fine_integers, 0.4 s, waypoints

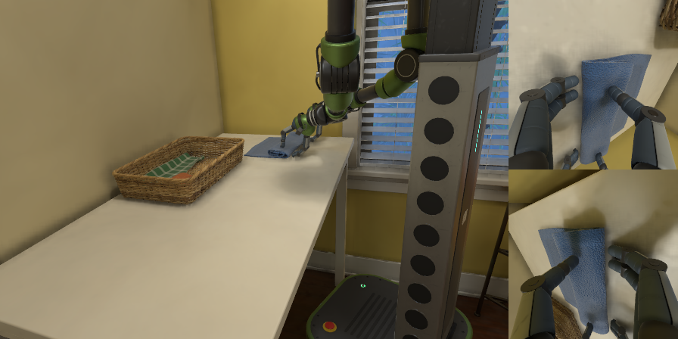R 509 -266 811, 52 15 -84, -81 -23 -54, 42, tips 0 -30 145, 12 29 147, -12 30 147. L 453 -78 810, 51 14 -85, 81 24 53, 42, tips 0 30 146, 12 -29 147, -12 -29 147. Base. Camera -321 984 1220, 63 -69 -35, -75 -65 -7
50908,-26563,81119,-21120,15939,-4687,4235,0,-3001,14540,1151,2925,14671,-1152,2964,14658,45253,-7786,80997,16419,21808,6259,4215,0,3005,14552,1151,-2891,14680,-1152,-2947,14661,0,0,0

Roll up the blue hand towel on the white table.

51123,-26492,80822,-20958,15816,-4846,2715,0,-2177,14537,1152,2114,14667,-1151,2152,14655,45429,-7713,80707,16288,21633,6525,2699,0,2181,14549,1152,-2089,14680,-1151,-2140,14660,4,-8,-1
